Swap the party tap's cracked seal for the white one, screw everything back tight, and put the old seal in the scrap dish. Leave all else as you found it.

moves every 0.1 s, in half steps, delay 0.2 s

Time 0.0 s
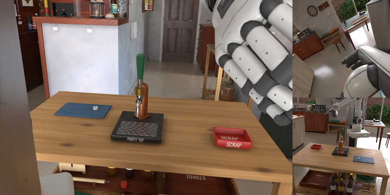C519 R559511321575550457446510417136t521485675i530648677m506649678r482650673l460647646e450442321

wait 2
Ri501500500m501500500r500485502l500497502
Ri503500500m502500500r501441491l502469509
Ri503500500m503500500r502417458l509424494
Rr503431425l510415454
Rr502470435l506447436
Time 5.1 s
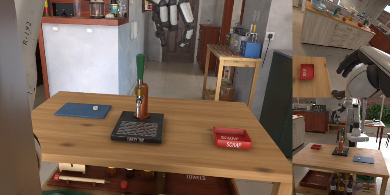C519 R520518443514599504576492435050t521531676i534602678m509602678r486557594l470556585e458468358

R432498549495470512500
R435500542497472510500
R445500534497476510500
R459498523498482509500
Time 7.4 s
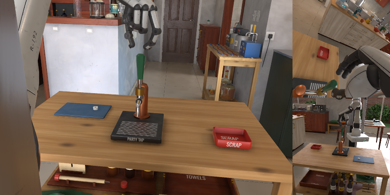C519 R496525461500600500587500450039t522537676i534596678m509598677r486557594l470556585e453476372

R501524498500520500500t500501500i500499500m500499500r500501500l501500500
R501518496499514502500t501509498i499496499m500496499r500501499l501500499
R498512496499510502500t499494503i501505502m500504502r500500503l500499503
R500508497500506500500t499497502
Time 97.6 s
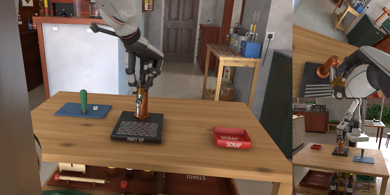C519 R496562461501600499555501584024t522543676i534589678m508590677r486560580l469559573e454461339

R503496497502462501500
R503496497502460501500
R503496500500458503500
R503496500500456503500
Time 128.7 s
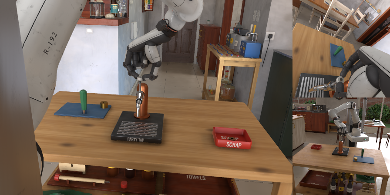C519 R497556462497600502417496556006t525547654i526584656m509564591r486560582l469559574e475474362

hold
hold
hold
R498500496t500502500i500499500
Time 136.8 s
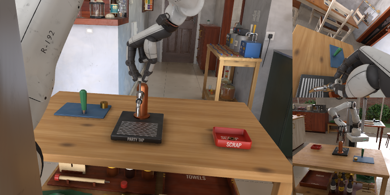C519 R497552460497600502417496556010t522549676i534581678m509581677r486559580l469559573e474473360

R500504497
R500504497r500501499
R500506497t504538483i494479491l500500499
R500508497
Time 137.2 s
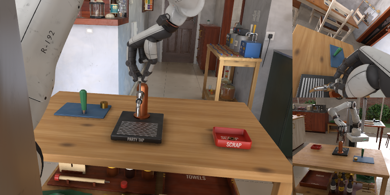C519 R497553460497600502417496556006t522552675i535580677m506579677r486561580l469559573e474473360

R500510497
R501514498
R501518498
R501522498
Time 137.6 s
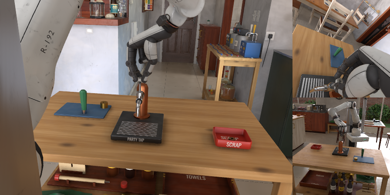C519 R497553460497600503417496556006t522552675i533581678m506579677r486561580l469559572e474473360

R501526498t502538483i496477490
R501530498
R501534498
R500534497
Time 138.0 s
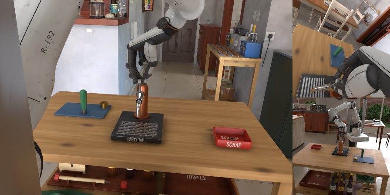C519 R497555460496600503417495556006t522552675i534581678m506579677r486561580l469559572e475473360

R500532497
R501532498
R501532498
R500532497t502536485i494479491
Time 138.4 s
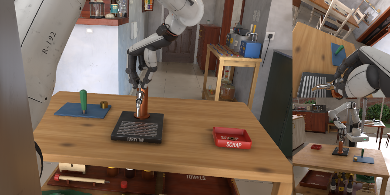C519 R497560460497600503417496556006t522552675i535580677m506579677r486561580l469559572e475474361

R500522497t501518494i497490496m501491496
R501510498t500501500i500501500m500500501
R501498498t500499500m500502501
R501488496i500501500m500503501
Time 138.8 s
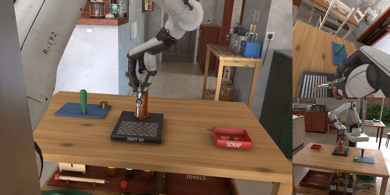C519 R497562460497600503417495556006t522551676i535580677m506578676r486561580l469559572e475474361

R500482497t499499500i500501500m500502500
R500480497t500498499i500502499m500502499
R500488497t499496500i499505500m501505500r500500504l500499502
R498494499m502506500r500497508l501497508
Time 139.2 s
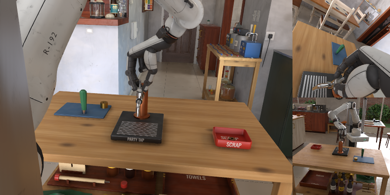C519 R498560460497600503417496556011t522550676i536583678m506582677r486561580l469559572e475474361

R498498499i499503501m502504501r500498505l501498505
Rt500498501i499501500r500497508l501498508
Rt500499501i499500500m501501501r500498506l501499506
Rr500498505
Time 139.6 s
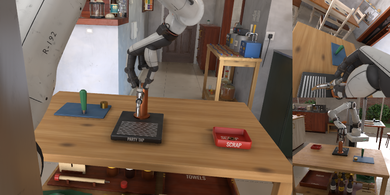C519 R498559460497600502417496556020t521546676i535588678m508587677r486559586l469557578e475474361

Rt500503500i500497500m501497500r500500503l501500502
Rt500506500i500495500m500495500
Rm500495500
Rt500505500i500495500m500495500
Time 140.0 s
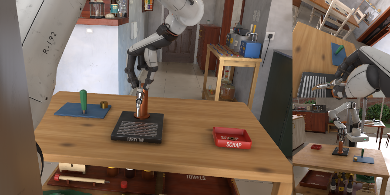C519 R498559460497600502417496556020t521545677i534587678m509587678r486557593l470555584e475474361

Rt500506498i499497499m500497498
Rt502517494i498491497m499491496r500500497l500501497
R500500497t503526490i497488496m499487494r500500496l501500496
R500506497i498490496m499487494r500500496l501501496
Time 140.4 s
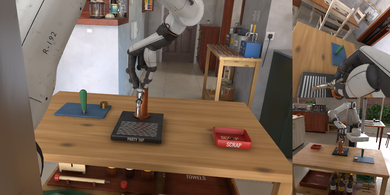C519 R498559460497600502417496556008t522553676i534581678m509582678r486557593l470555584e475474361

R500514497t501516494i499493497m500492496r500500496l501501496
R500522497t501514494r500500496
R500530497t501514495m500493497r500501496l500501497
R497538497t501514495i498493498r500501496l500501497
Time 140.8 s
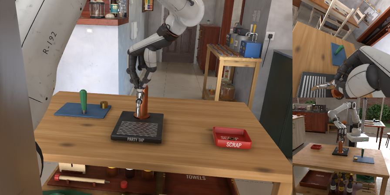C519 R498559460496600503417495556000t522559674i533578676m508579676r486557588l470557580e475474361

R497540497
R498540496r499501496l500501497
hold
Rt501512496i499494498m500494497r499501497l500501497
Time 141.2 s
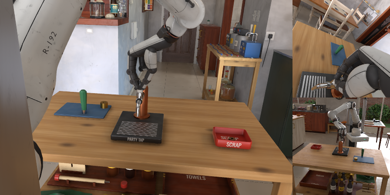C519 R498560460496600504418494556000t523559674i533578676m508578676r486558584l470558576e476474361

R497538497t501508497i499496499m500496498r500501499l500501499
R497526497t500502499i500499499m500499499r500500501l500500501
R497512497t500499500i500501500m500501500
R497500497t500499500i500502500m500502500
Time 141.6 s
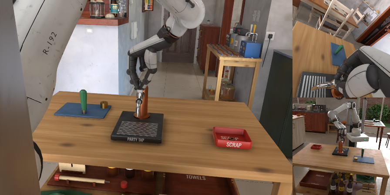C519 R498560460496600504418495556000t523559674i533578676m508578677r486559580l469559573e476474361

R497486497
R496468499498500496500t500499500i500502500m500502500
R496456499497500495500t500497500i500503500m500503500
R497450500497500495500t500487501i500511501m500511501r500498504l500499502
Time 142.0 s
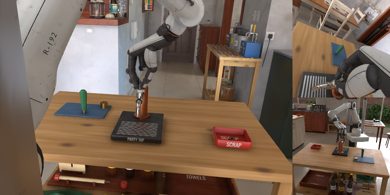C519 R498559460497600502417496556002t522557674i533580676m508580676r486559582l469559574e475474361

R498454499t499479502i501517502m501516501r500497505l501496505
R498472499498500499500t499481502i501515501m501515501r500499508l501498504
hold
R498500499i500503500r500501505l501500502
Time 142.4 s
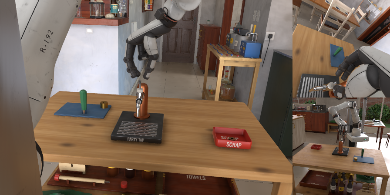C519 R498549460500600501417499556032t522541676i534594678m508594677r486556586l469556578e473473360

Rm500501500r500500503l500500502
Rt500499500m500501500r500500503l500500502
Ri500501500l500500502
Rl501500502
R500500497l501500502
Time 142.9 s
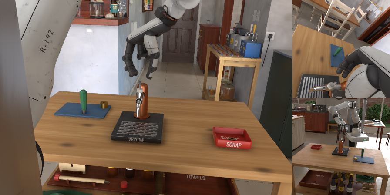C519 R498549460500600500417500556045t521533676i534600678m509600678r486557593l469556581e473473360

Rl501500502
hold
Rl500499501
Rt500498500i500501500m500501500
R490488505507500498500i500502500m500502500
R479476519517500496500
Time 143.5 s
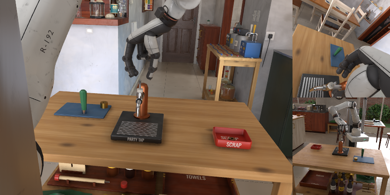C519 R498549460500600500417500556046t521533676i534600678m509600678r486557594l470556584e473473360

R470478529525500495500
R463496537531500495500
R461516543535500493500
R457528545538500493500
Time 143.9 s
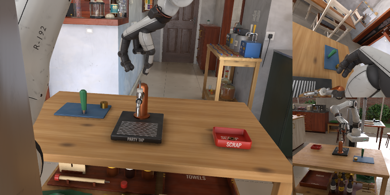C519 R493546466502599513417494556049t521532676i534602678m509602678r486557594l470555584e470470357

R457538545538500493500
R456546549539500494500
R452558556534500495500
R451564561524500494500
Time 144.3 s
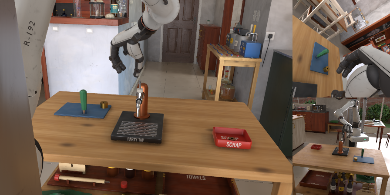C519 R484552478507592539417484553049t521531676i534602678m509602678r486557594l470555584e465467353

R450568565507500498500
R449566569493500502500
R453562568480500504500
R458556561472500505500
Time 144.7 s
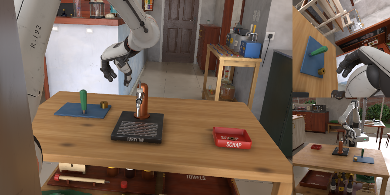C519 R474566493509587548417480552049t521531676i534602678m509602678r486557594l470555584e464470360

R462548557468500507500
R464544554465500507500
R470540548468500507500
R476536540474500506500
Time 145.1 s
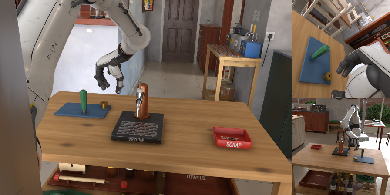C519 R464578505505596526417489555049t521531676i534602678m509602678r486557594l470555584e465483378

R477530536478500505500
R479528534482500503500
R481524528487500502500
R490512515
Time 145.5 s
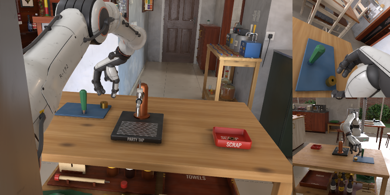C519 R459587513501600504417499556049t521531676i534602678m509602678r486557594l470555584e466504395

hold
hold
R501496498500500500500
R498498499
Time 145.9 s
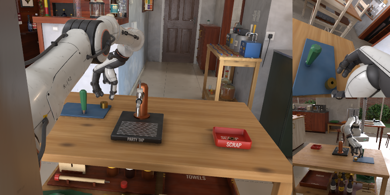C519 R457589516500600500417500556049t521531676i534602678m509602678r486557594l470555584e466517401

hold
hold
R500500497
R496514489t501502500m500499500
R493526484t501510499i499496500m500495499r500501497l501501498
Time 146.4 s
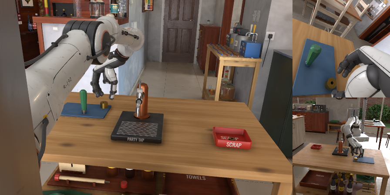C519 R457589516500600500417500556049t521531676i534602678m509602678r486557594l470555584e466517401

R492528485t500502500i500499500m500499500r500501500l501500500
R495526490t500508499i499495500m500496499r500501497l500501498
R498522496t500498501i500499500m500499500r500500502l500500502
R500518497t500501501i500496500m500496500
